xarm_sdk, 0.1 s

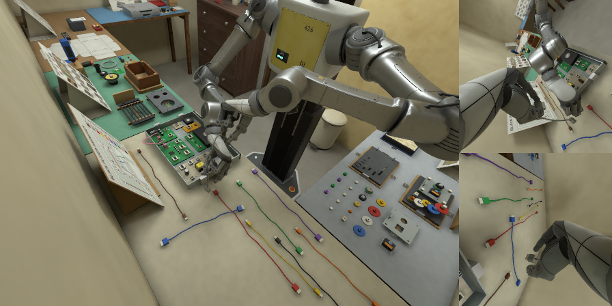R 626 128 130, 69 16 -70, -23 97 0, 20, tips 14 25 134, 17 76 135, 7 47 81, -11 43 71. L 589 151 328, 42 -4 -91, 8 100 0, 7, tips 16 -33 134, 19 -63 136, 7 -49 67, -11 -46 60. Base. Camera 896 491 760, -47 -48 -74, -77 63 7
right.set_servo_cartesian([625.9, 127.6, 130.1, 180.0, 45.4, -166.6])
right.set_gripper_position(167)
right.move_thumb(14.4, 25.0, 134.1)
right.move_index(16.6, 76.4, 135.3)
right.move_middle(7.0, 46.6, 80.6)
right.move_ring(-10.8, 43.4, 70.9)
left.set_servo_cartesian([588.9, 150.7, 327.6, -180.0, 25.0, 175.3])
left.set_gripper_position(56)
left.move_thumb(15.7, -33.3, 134.3)
left.move_index(18.9, -63.4, 135.6)
left.move_middle(7.2, -49.2, 67.4)
left.move_ring(-10.9, -46.5, 60.0)
base.move(0.0, 0.0, 0.0)

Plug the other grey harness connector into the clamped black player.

right.set_servo_cartesian([636.1, 147.2, 121.1, 180.0, 46.0, -167.2])
right.set_gripper_position(165)
right.move_thumb(14.5, 24.7, 134.1)
right.move_index(15.7, 76.1, 135.2)
right.move_ring(-10.7, 43.1, 70.5)
left.set_servo_cartesian([589.0, 150.3, 327.7, -180.0, 25.0, 175.3])
left.set_gripper_position(0)
left.move_thumb(17.7, -53.3, 128.2)
left.move_index(20.8, -43.8, 127.6)
left.move_middle(7.2, -49.2, 67.5)
left.move_ring(-10.9, -46.4, 60.1)
